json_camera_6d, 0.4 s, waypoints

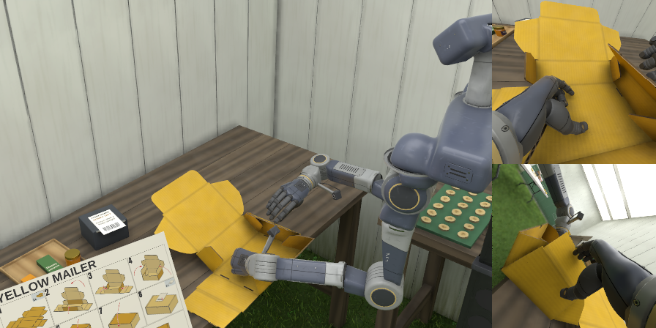R 102 170 1712, -63 77 9, -24 -8 -97, 80, tips 15 0 124, 22 97 125, 4 94 126, -12 95 122, -27 93 107. L 21 298 1667, 30 33 89, 89 24 -39, 46, tips 17 -5 124, 15 -87 125, 6 -44 75, -10 -40 66, -22 -39 60. Base. Camera 1904, 0 -87 -50
{"right": {"position": [0.102, 0.170, 1.712], "rotation": [0.740, 0.629, -0.238, -0.243, -0.080, -0.967], "gripper": 0.080, "thumb": [0.015, 0.000, 0.124], "index": [0.022, 0.097, 0.125], "middle": [0.004, 0.094, 0.126], "ring": [-0.012, 0.095, 0.122], "little": [-0.027, 0.093, 0.107]}, "left": {"position": [0.021, 0.298, 1.667], "rotation": [0.347, -0.911, 0.222, 0.888, 0.243, -0.390], "gripper": 0.046, "thumb": [0.017, -0.005, 0.124], "index": [0.015, -0.087, 0.125], "middle": [0.006, -0.044, 0.075], "ring": [-0.010, -0.040, 0.066], "little": [-0.022, -0.039, 0.060]}, "base": [0.000, 0.000, 0.000]}

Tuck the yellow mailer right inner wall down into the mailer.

{"right": {"position": [0.095, 0.186, 1.716], "rotation": [0.742, 0.628, -0.235, -0.274, -0.036, -0.961], "gripper": 0.082, "thumb": [0.015, 0.000, 0.125], "index": [0.021, 0.098, 0.125], "middle": [0.004, 0.094, 0.126], "ring": [-0.012, 0.094, 0.122], "little": [-0.027, 0.095, 0.107]}, "left": {"position": [0.024, 0.314, 1.675], "rotation": [0.337, -0.911, 0.238, 0.891, 0.226, -0.395], "gripper": 0.045, "thumb": [0.007, -0.011, 0.124], "index": [0.009, -0.096, 0.124], "middle": [0.006, -0.044, 0.075], "ring": [-0.010, -0.040, 0.066], "little": [-0.021, -0.039, 0.060]}, "base": [0.000, 0.000, 0.000]}
